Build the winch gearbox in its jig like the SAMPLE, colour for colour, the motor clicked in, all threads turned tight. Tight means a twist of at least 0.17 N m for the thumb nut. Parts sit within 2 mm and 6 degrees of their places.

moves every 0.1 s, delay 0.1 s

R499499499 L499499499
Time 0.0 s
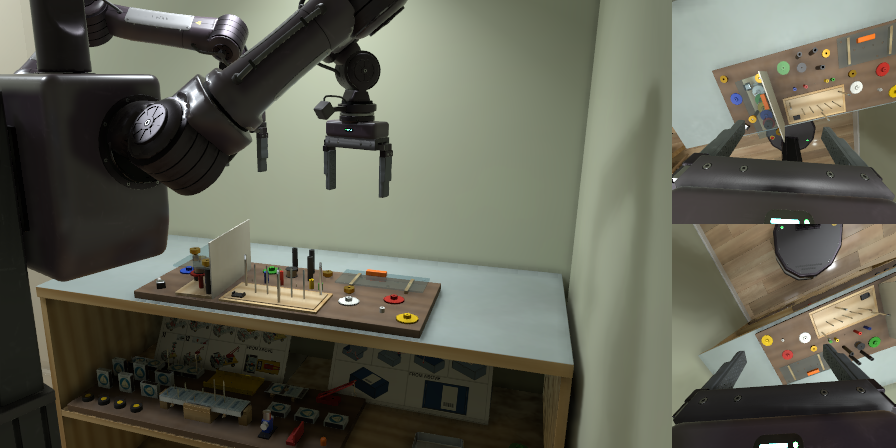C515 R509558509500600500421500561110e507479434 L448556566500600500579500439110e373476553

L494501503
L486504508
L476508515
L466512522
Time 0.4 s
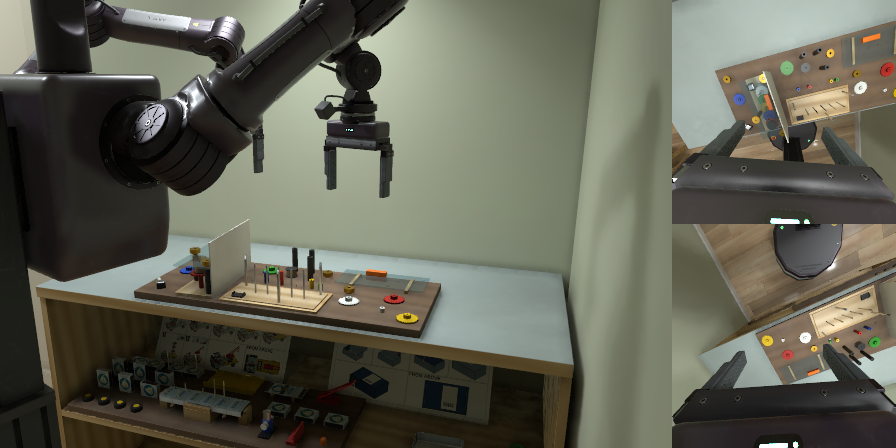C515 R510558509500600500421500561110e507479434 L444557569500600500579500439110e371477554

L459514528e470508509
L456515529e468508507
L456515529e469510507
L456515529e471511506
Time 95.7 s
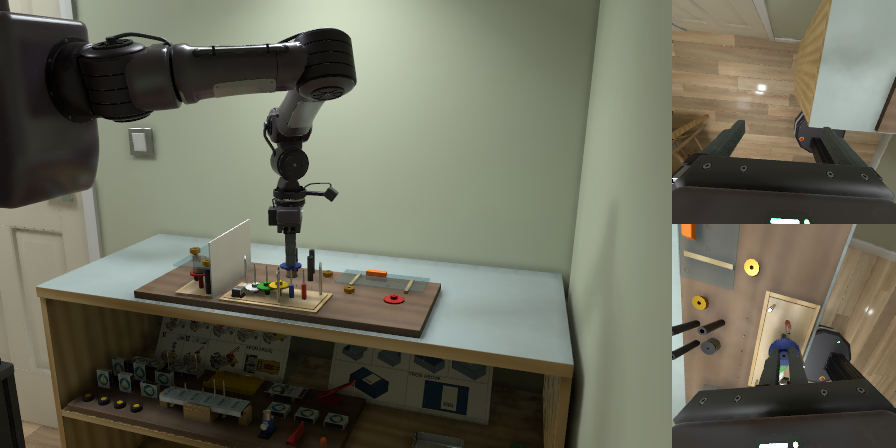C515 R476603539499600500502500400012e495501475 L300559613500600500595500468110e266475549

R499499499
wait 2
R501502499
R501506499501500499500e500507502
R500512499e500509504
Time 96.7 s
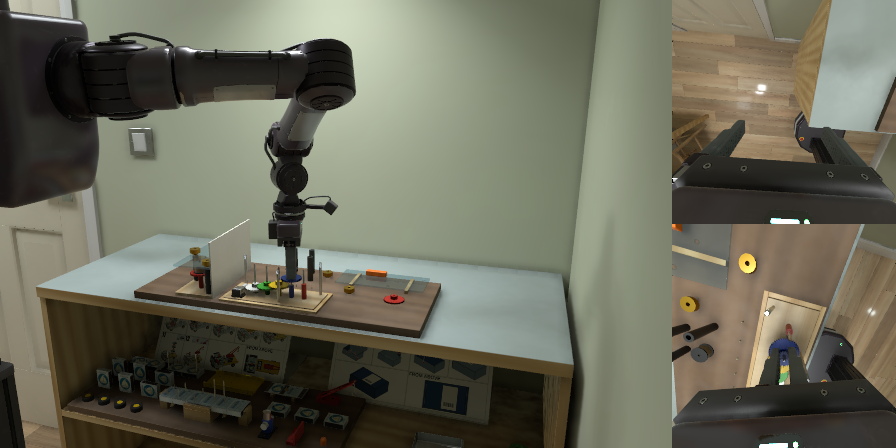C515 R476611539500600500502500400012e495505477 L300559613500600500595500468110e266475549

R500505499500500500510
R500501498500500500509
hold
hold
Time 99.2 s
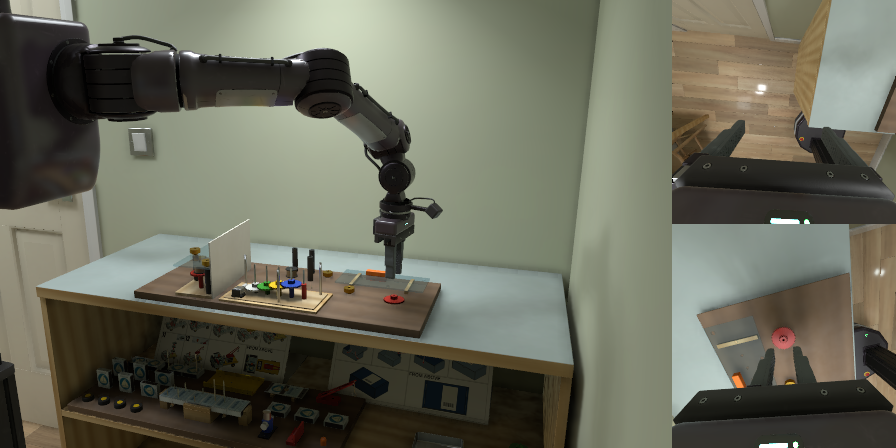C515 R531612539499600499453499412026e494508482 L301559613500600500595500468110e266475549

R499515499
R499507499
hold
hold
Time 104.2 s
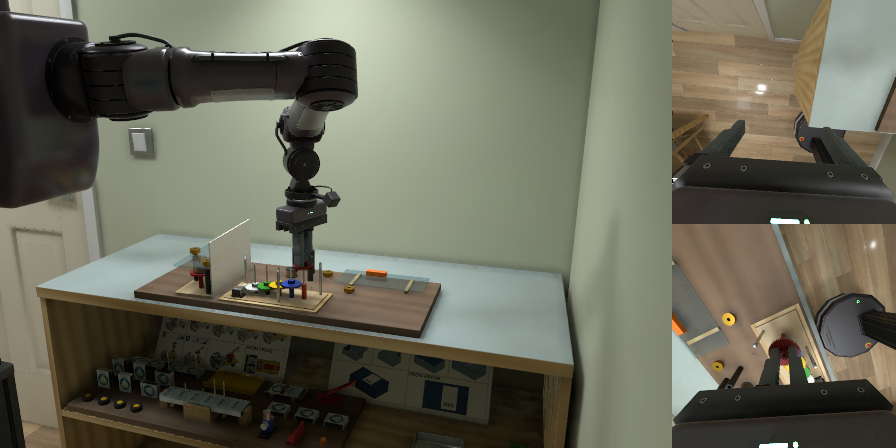C515 R482603536500600500438500422012e496505469 L300559613500600500595500468110e266475549

R500500499
R501500499
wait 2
R499499499
R499500499
R499503500
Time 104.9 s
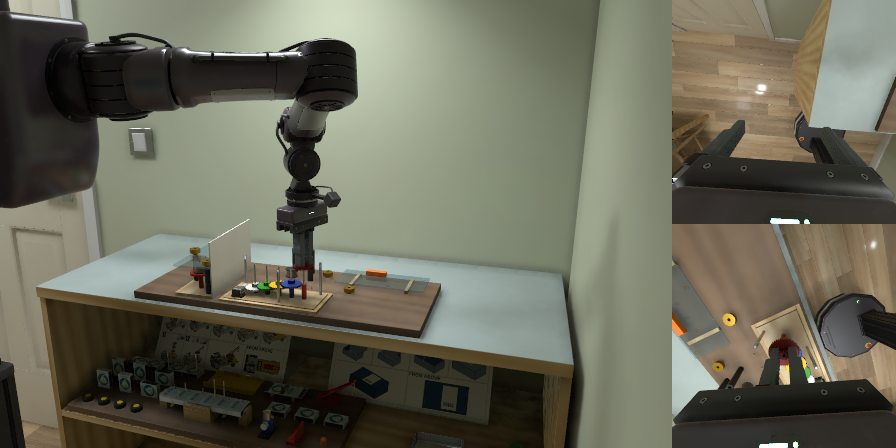C515 R482603536500600500438500422012e496505469 L300559613500600500595500468110e266475549

R499506500
R499510500
R499513499
R499515499
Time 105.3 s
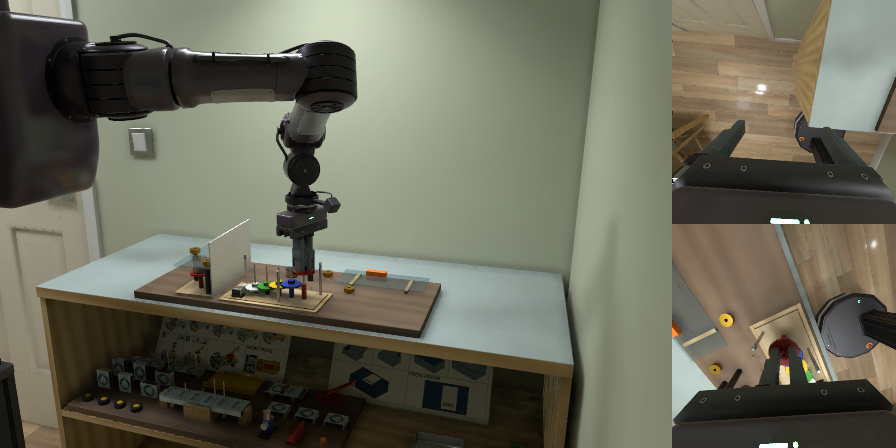C515 R482607537500600500438500422012e495506471 L301559613500600500595500468110e266475549

R499515499
R499511499
R499505499500501500510
hold
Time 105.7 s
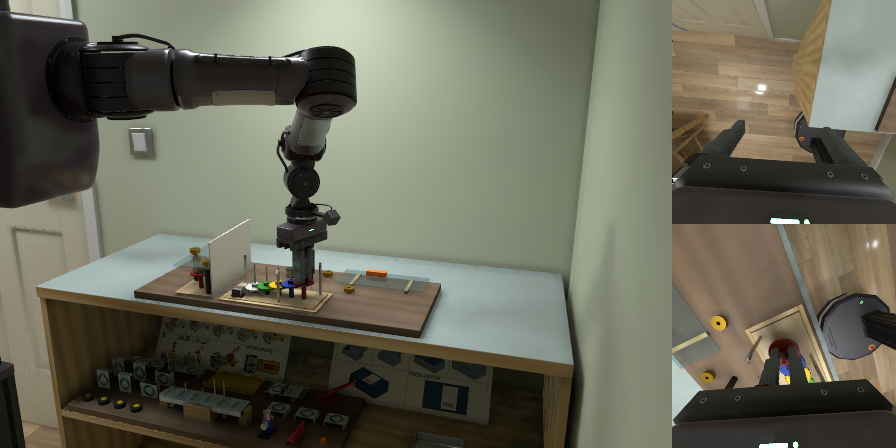C515 R482612537500600500438500422012e495508473 L301559613500600500595500468110e266475549

hold
hold
hold
hold
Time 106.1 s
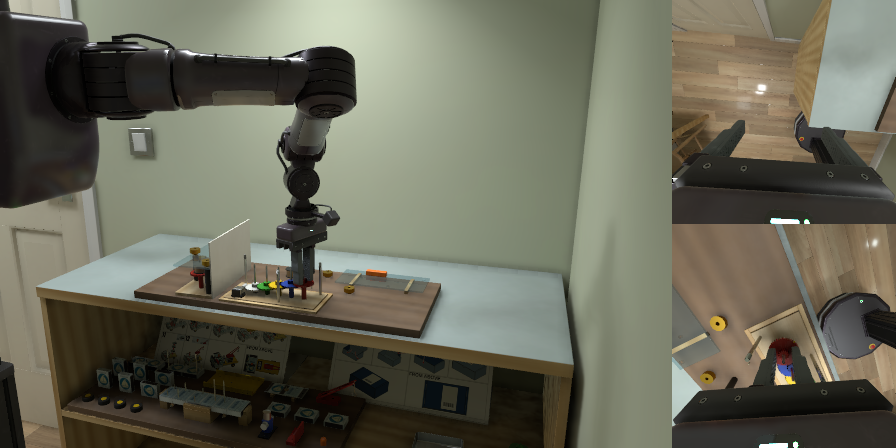C515 R482612537500600500437500422022e495508473 L300559613500600500595500468110e266475549

hold
R500500499
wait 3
R500490499
R499480501
R497472511500501500500e498489509
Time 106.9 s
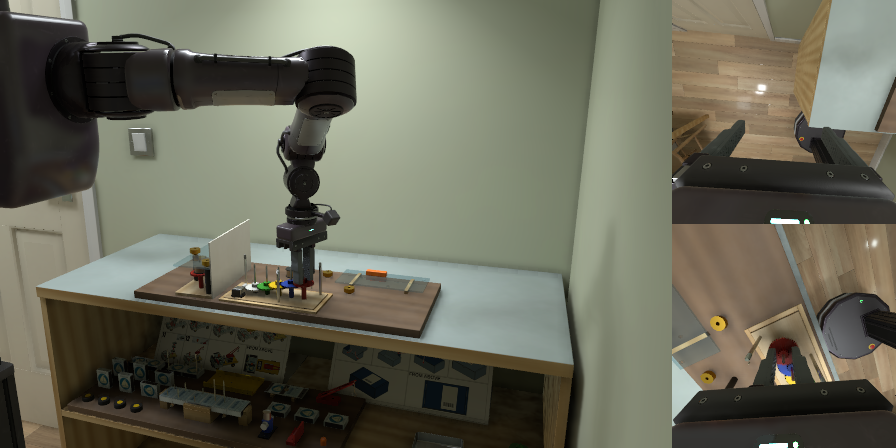C515 R482611537500600500437500422022e495507472 L301559613500600500595500468110e266475549

R494469523500503500500
R491476537500505500500
R489487547500506500520
R488496551500506500500
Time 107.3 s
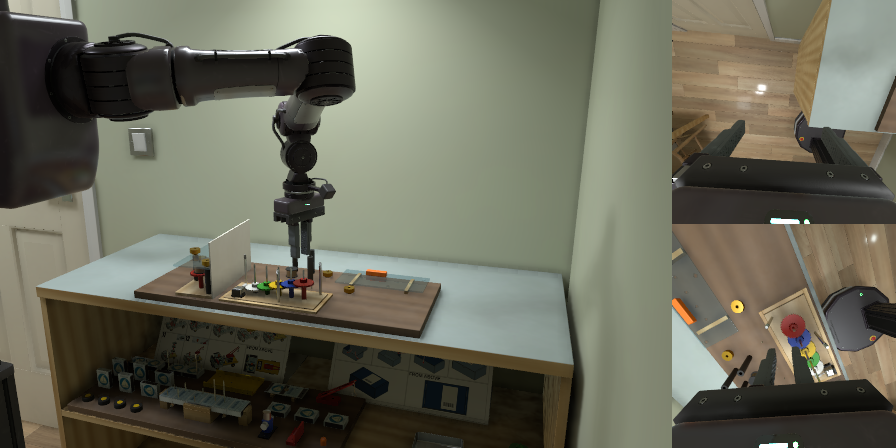C515 R479599550500600500433500426022e493503485 L300559613500600500595500468110e266475549

R488502550500506500500
R488513545500506500500
R490522539501505500500
R493529526501504500500e479513534
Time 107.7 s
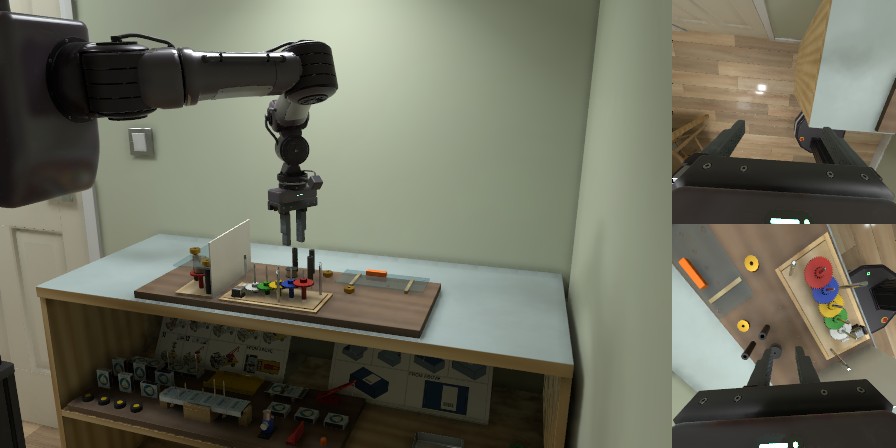C515 R475601569500600499427499431039e486505501 L300559614500600500595500468110e266475549

R497531514e484516524
R500524505e490514514
R501517500
R501508499
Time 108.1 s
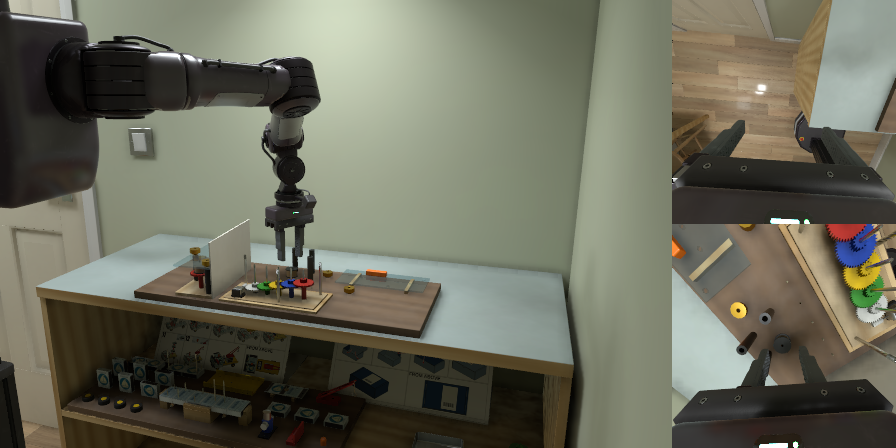C515 R472614578500600500425499434042e479511511 L300559614500600500595500468110e266475549

hold
hold
hold
R501506498500501500500
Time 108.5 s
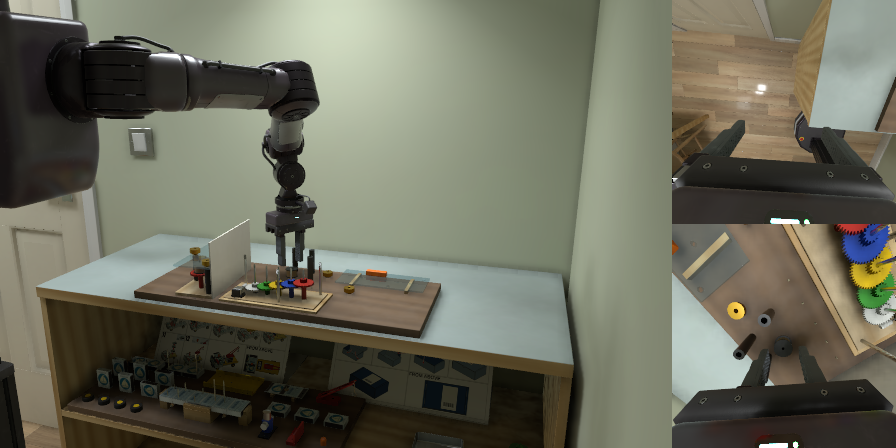C515 R472616578500600500425500434042e479512512 L300559613500600500595500468110e266475549

R502513497
R502516497
R501514498
R500508498
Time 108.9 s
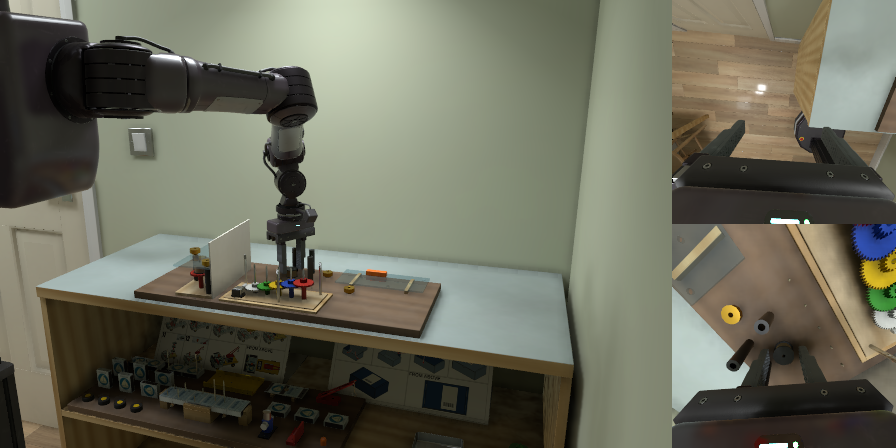C515 R473621578500600500424500435042e478514512 L300559613500600500595500468110e266475549

hold
hold
R500499499500500500460
R500499499500500500460
R500499499500500500460
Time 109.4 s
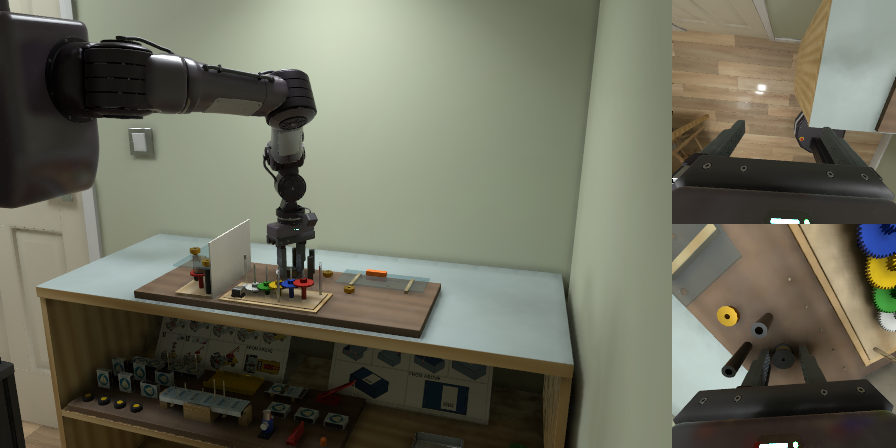C515 R473623577500600500424500435042e478516513 L300559613500600500595500468110e266475549

hold
hold
R500499498500500500467
hold
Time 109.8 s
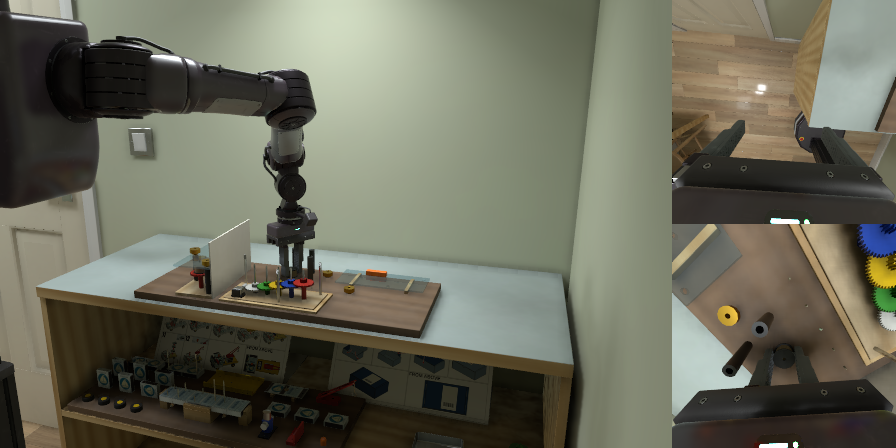C515 R473623578500600500424500435029e478516513 L300559613500600500595500468110e266475549

hold
R500500499
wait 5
R500491498
R500480497
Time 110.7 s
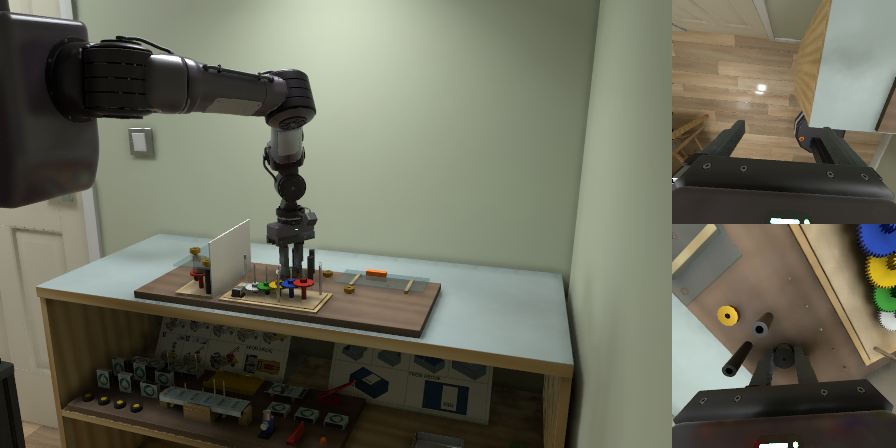C515 R473622577500600500424500435028e478515512 L300559613500600500595500468110e266475549

R502467493
R503459485
R506461473
R509468462e519482467 Le504498503
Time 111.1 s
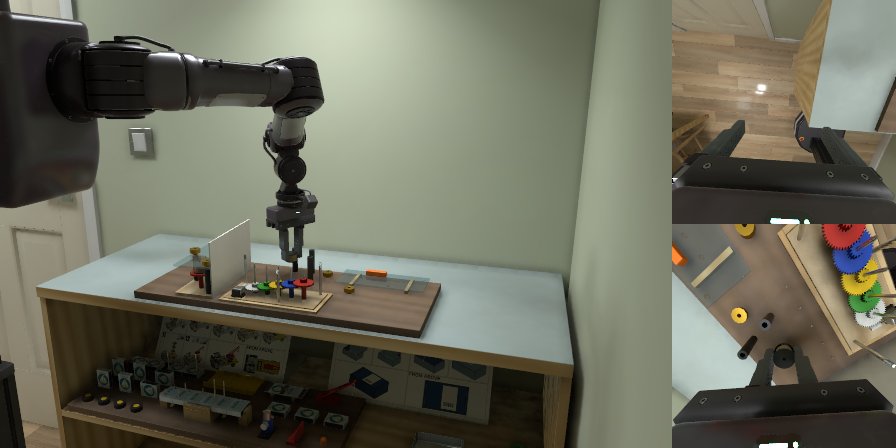C515 R473610575500600500424500435028e482509507 L300559614500600500595500468110e266475549

R510479454
R511490450
R511497451
R510499455
